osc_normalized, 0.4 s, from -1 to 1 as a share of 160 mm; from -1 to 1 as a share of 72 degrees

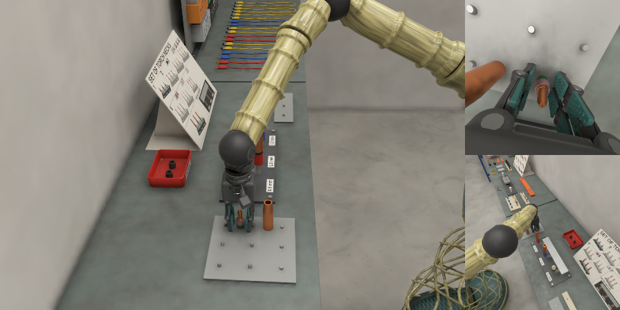R 793 -31 30, 0 0 -100, 99 -15 0, 33. Base. Camera 825 869 879, -2 -82 -58, -100 6 -5

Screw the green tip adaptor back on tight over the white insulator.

[0.002, -0.002, 0.003, 0.000, 0.000, 0.000, 1.00, 0.000, 0.000, 0.000]
